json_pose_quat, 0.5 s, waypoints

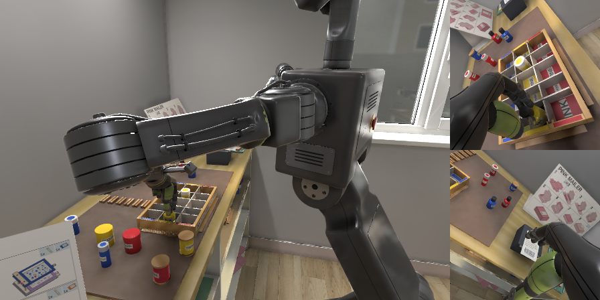R 402 -301 1050, -1 -1 -100, 92 40 -1, 96, tips 15 -12 123, 21 106 124, 4 106 125, -13 107 122, -28 104 102. L 385 232 874, 0 0 -100, -56 83 0, 13, tips 15 -33 125, 24 -59 125, 6 -62 125, -10 -43 56, -22 -42 51. Base. Camera -159 684 1301, 56 -76 -33, -80 -60 0
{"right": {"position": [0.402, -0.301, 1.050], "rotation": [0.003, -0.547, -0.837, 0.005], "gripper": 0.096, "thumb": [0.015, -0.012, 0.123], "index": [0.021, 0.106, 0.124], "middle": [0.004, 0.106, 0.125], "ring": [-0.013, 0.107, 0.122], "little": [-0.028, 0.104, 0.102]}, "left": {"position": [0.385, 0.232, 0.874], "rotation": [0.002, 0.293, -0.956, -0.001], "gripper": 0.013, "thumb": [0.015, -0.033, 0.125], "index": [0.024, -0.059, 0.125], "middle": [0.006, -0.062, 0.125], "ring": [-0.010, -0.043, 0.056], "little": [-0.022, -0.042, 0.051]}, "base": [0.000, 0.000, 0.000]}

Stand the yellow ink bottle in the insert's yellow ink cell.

{"left": {"position": [0.386, 0.232, 0.872], "gripper": 0.023, "thumb": [0.015, -0.028, 0.125], "index": [0.024, -0.065, 0.125], "middle": [0.006, -0.067, 0.125], "ring": [-0.011, -0.044, 0.055], "little": [-0.022, -0.041, 0.051]}}
